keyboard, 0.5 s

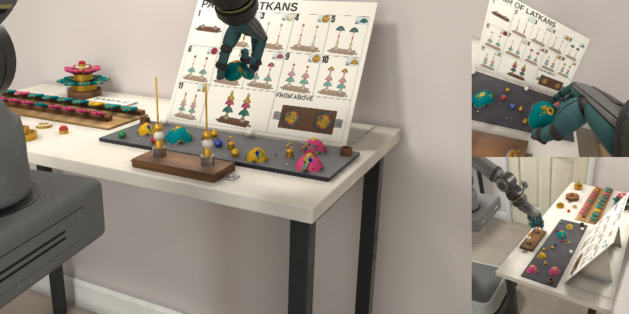R 2 176 989, -26 95 18, 74 8 67, 37, tips 13 5 104, 12 73 106, 5 36 60. Camera 344, 0 31 95, 100 0 0

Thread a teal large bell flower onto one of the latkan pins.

> a8 r3 s8 x3
